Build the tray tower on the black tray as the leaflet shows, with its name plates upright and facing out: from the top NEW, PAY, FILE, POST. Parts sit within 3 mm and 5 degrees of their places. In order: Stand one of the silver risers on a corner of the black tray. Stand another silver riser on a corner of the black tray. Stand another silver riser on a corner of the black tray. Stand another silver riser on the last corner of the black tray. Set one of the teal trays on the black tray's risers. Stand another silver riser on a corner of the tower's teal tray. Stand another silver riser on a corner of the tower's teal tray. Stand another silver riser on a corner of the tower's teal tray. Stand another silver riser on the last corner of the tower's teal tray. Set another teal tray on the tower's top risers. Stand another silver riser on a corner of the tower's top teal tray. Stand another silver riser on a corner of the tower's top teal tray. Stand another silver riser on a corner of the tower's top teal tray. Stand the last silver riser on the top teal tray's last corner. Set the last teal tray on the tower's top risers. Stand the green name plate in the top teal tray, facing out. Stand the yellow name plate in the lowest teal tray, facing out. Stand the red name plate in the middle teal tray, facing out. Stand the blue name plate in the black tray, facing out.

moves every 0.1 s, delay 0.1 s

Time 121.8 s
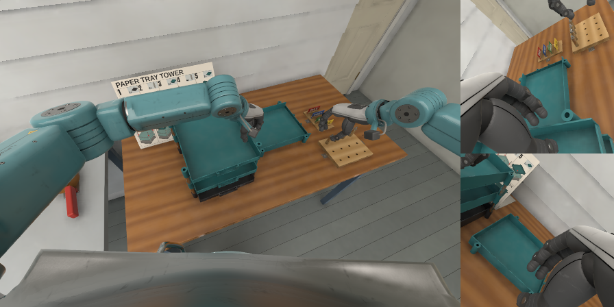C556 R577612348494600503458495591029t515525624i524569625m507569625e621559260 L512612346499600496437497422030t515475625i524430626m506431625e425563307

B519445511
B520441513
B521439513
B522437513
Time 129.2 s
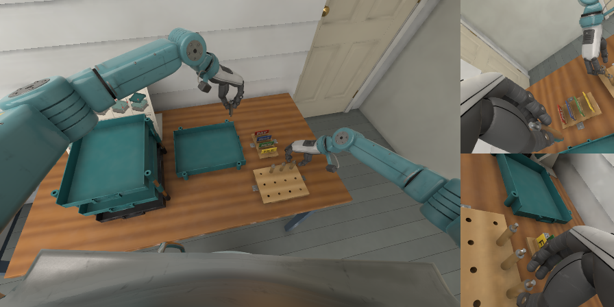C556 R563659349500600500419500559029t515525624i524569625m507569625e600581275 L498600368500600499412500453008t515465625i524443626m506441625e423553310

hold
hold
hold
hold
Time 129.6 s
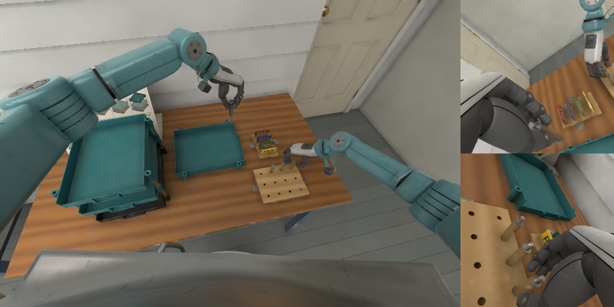C556 R563662349500600500419500559029t515525624i524569625m507569625e597583275 L498600368500600499412500453008t515465625i524443626m506441625e423553310

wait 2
R499499500
hold
R500500500
hold
Rt500501500i500498500m500498500
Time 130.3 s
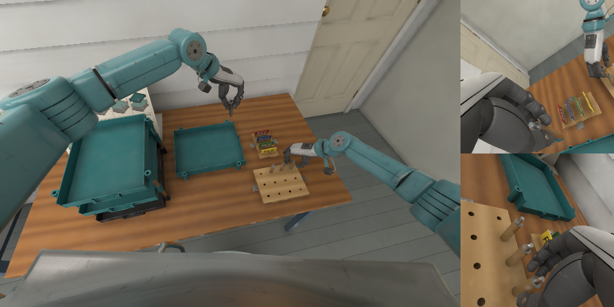C556 R562662349500600500419500559029t515525624i524569625m507569625e597582275 L498601368500600499412500453008t515465625i524443626m506441625e423553310

Rt500504500i500496500m500496500
Ri500496500m500496500
Ri500495500m500496500
Rt500503500i500495500m500496500
Ri500495500m500496500
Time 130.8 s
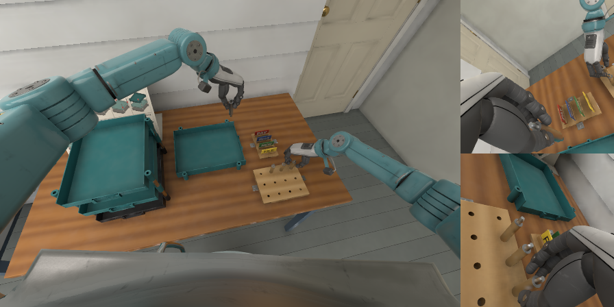C556 R562662349500600500419500559021t515528624i524564625m506565625e597582275 L498601368500600499412500453008t515465625i524443626m506441625e423553310

Rt500503500i500495500m500496500
Rt500503500i500495500m500496500
Rt500503500i500495500m500496500
Rt500503500i500495500m500496500
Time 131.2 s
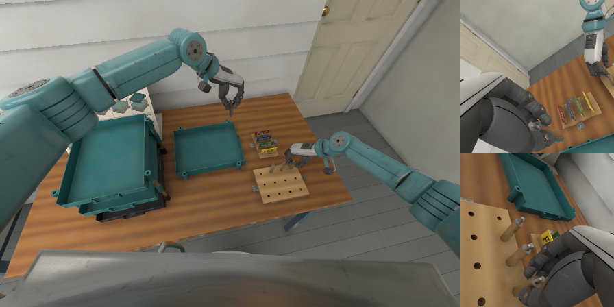C556 R562662349500600500419500559012t516531624i524558625m506560625e597582275 L498601368500600499412500453008t515465625i524443626m506441625e423553310

Rt499499500i500494500m500495500
Rt500501500i499499500m500499500
R500498500t500503499i499500499
R500488500t500505499i499499499m500499499
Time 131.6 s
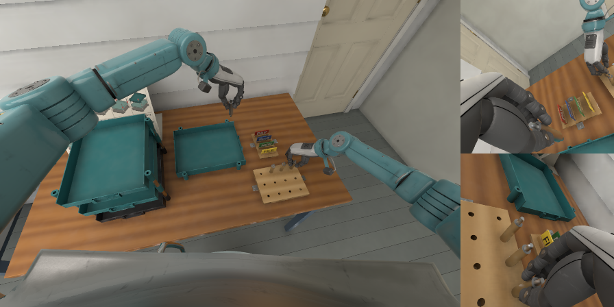C556 R562662349500600500419500559009t515531624i524553626m507556626e597582275 L498601368500600499412500453008t515465625i524443626m506441625e423553310

R500475500
R501462500
R501453500500501500500
R500449500500503500500e523475497
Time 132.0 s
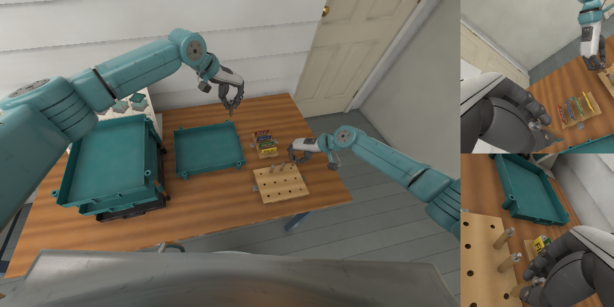C556 R562652349500600500419500559008t515532624i524554626m507557625e603578274 L498601368500600499412500453008t515465625i524443626m506441625e423553310

R498448500499506500500e521474497
R497448500499511501500
R496449500500515501500
R495449500500517500500
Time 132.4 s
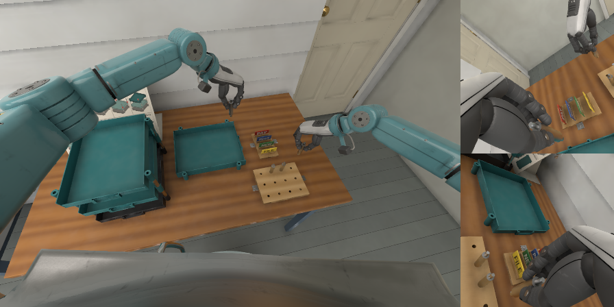C556 R562630349500600500425500567008t515532624i524554626m507557625e612568272 L498600368500600499412500453008t515465625i524443626m506441625e423553310

R494449501499518500500
R495456501499516500500
R497465501500513500500
R498474500500509501500
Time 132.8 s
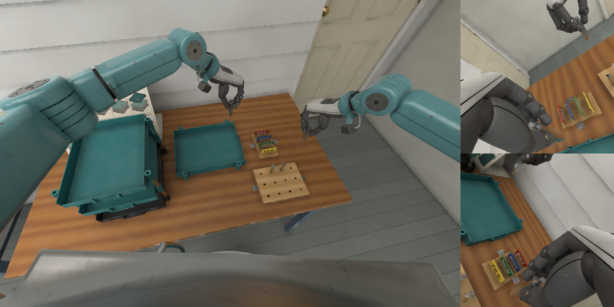C556 R560609349500600500444500583008t515532624i524554626m507557625e616561272 L498600368500600499412500453008t515465625i524443626m506441625e423553310

R498482500500506501500
R499491500
hold
hold
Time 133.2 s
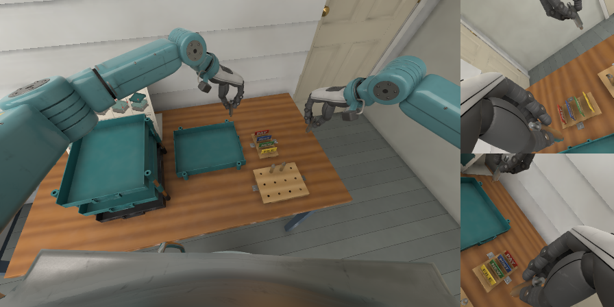C556 R559600350500600500453500588008t515532624i524554626m507557625e617558272 L498600368500600499412500453008t515465625i524443626m506441625e423553310

hold
B501503503
R499500500 B504511513
B508522527
L496501501500501499500 B512534541
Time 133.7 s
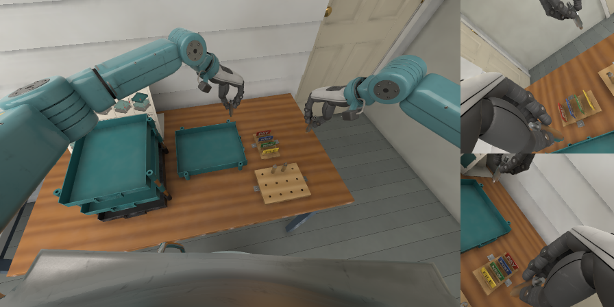C556 R559600350499600500453499588008t515532624i524554626m507557625e615558273 L497600368499600499412499453008t515465625i524443626m506441625e422553310

B515544552
B518551560
B519556566
B519558570
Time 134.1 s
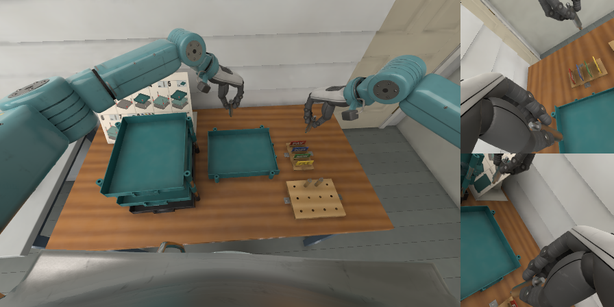C556 R559600350499600500453500588008t515532624i524554626m507557625e616558273 L497601368500600500412500453008t515465625i524443626m506441625e423553310

B519558571
B519557568
B517552563
B515545555
